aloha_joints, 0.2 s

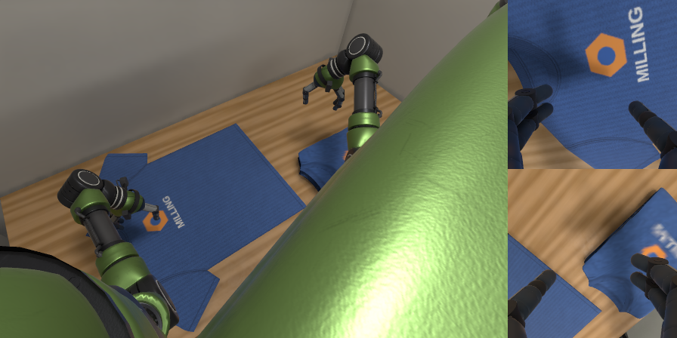R joints 40 20 92 40 -99 101, 536 -508 1090, 10 -9 -99, -68 -73 0, 85, tips 0 -51 146, 12 51 147, -12 51 147. L joints 4 16 74 37 -103 70, 550 185 948, 5 0 -100, -35 -94 -2, 86, tips 0 51 146, 12 -52 147, -12 -52 147. Torso joints 817. Base. Camera 59 123 1769, 45 -34 -82, -57 -82 3
[0.063, 0.281, 1.297, 0.648, -1.804, 1.214, 0.68, 0.000, 0.051, 0.146, 0.012, -0.052, 0.147, -0.012, -0.052, 0.147, 0.693, 0.352, 1.601, 0.700, -1.720, 1.766, 0.67, 0.000, -0.051, 0.146, 0.012, 0.051, 0.147, -0.012, 0.051, 0.147, 0.817, 0.000, 0.000, 0.000]

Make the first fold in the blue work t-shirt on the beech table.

[0.103, 0.222, 1.377, 0.678, -1.728, 1.338, 0.62, 0.000, 0.045, 0.146, 0.012, -0.047, 0.147, -0.012, -0.047, 0.147, 0.666, 0.281, 1.656, 0.694, -1.653, 1.837, 0.59, 0.000, -0.043, 0.146, 0.012, 0.044, 0.147, -0.012, 0.044, 0.147, 0.817, 0.000, 0.000, 0.000]
